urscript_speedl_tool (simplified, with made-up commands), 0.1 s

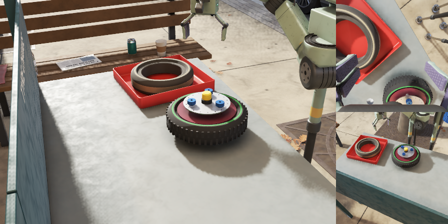R 110 467 1335, 0 100 0, 95 0 -33, 120. Camera 1547, -2 49 87, 100 4 0

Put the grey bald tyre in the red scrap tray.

halt
